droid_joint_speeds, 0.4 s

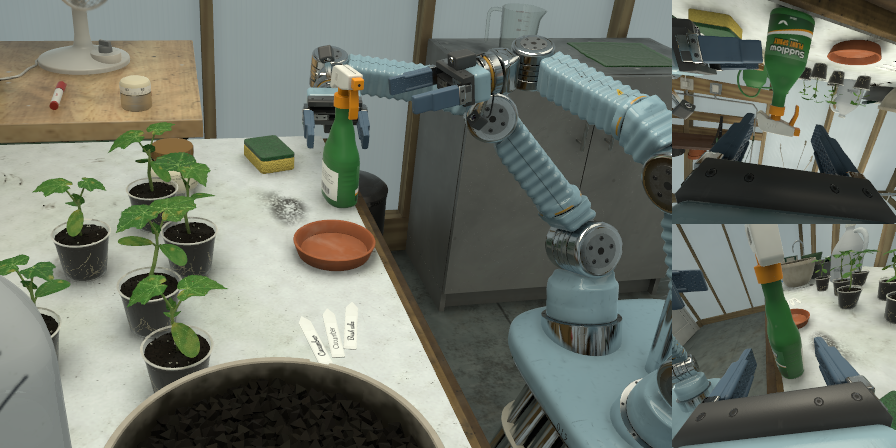R joints -7 32 -25 51 71 100 92, 596 -162 944, 11 97 -23, 99 -11 0, 81. L joints -59 27 8 74 -90 77 80, 499 -104 1039, 97 14 -17, -15 99 0, 80. Torso joints 234. Camera 855 989 1419, -20 -86 -48, -98 20 5

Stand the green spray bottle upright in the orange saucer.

[-0.31, -0.02, -0.10, 0.30, 0.01, -0.29, -0.12, 0.14, 0.00, 0.00, 0.00, 0.00, 0.00, 0.00, 0.00, 0.15, -0.001]
